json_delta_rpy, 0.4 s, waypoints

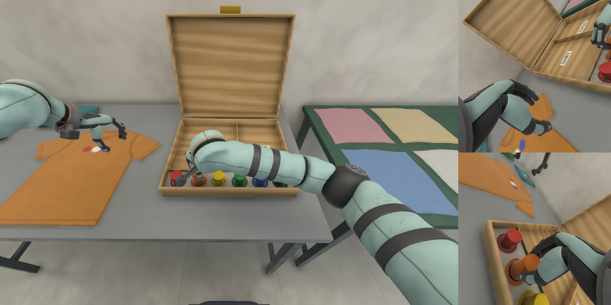R 507 105 78, 1 3 -100, 86 51 3, 30, tips 14 15 105, 17 57 105, 3 58 105. L 554 341 161, 0 0 -100, -93 36 0, 44, tips 13 -11 105, 18 -68 105, 4 -68 105. Base. Head 0 35. Camera 184 2 506, 69 0 -73, 0 -100 0

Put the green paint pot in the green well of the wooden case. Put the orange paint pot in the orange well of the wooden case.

{"right": {"position": {"x": -0.5, "y": 0.0, "z": -8.2}, "grip": 0.18, "thumb": {"thumb_x": 1.8, "thumb_y": 23.9, "thumb_z": -6.0}, "index": {"index_x": 0.1, "index_y": -13.7, "index_z": -4.1}, "middle": {"middle_x": 0.1, "middle_y": -7.9, "middle_z": -3.0}}, "left": {"position": {"x": -0.1, "y": 0.0, "z": 0.0}, "thumb": {"thumb_x": -0.1, "thumb_y": 0.4, "thumb_z": 0.0}, "index": {"index_x": -0.1, "index_y": 0.5, "index_z": 0.0}, "middle": {"middle_x": 0.0, "middle_y": 0.5, "middle_z": 0.0}}, "head": {"pan": 0.1, "tilt": 0.0}}
